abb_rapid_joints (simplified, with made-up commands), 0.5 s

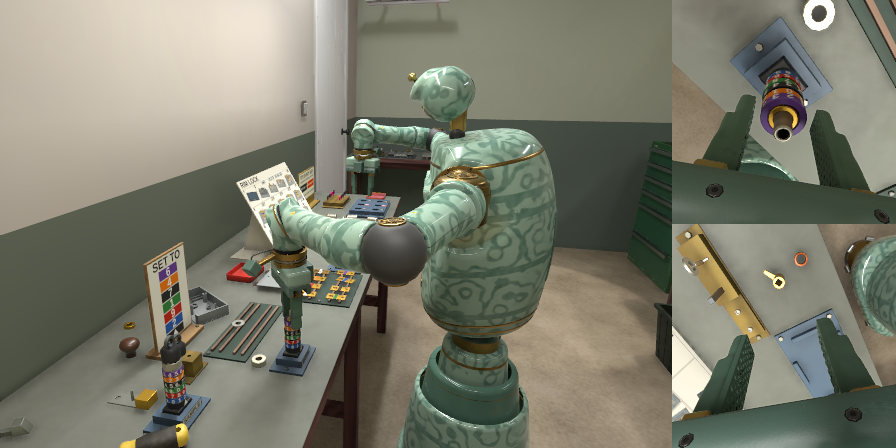R joints 135 82 -114 120 -121 118 -78, 395 -397 199, 0 0 -100, -97 26 0, 50. L joints 100 77 -95 122 119 -103 116, 407 352 105, 0 -1 -100, 63 -78 0, 44. Torso joints 265. Base. Camera 134 1109 558, 22 -93 -30, -97 -23 0
T_ROB_R: MoveAbsJ [135.1,82.3,-114.4,120.0,-121.3,118.5,-77.7], v10, fine, tool0;
T_ROB_R: g_MoveTo 50.2;
T_ROB_L: MoveAbsJ [99.7,76.8,-94.9,122.2,119.2,-102.5,116.2], v10, fine, tool0;
T_ROB_L: g_MoveTo 44.0;
Set_torso [264.9];
Set_base [0.0,0.0,0.0];

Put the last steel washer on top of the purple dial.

T_ROB_L: MoveAbsJ [103.1,76.9,-92.8,122.5,125.7,-108.4,112.8], v60, fine, tool0;
T_ROB_L: g_MoveTo 43.9;
Set_base [0.1,0.0,0.0];
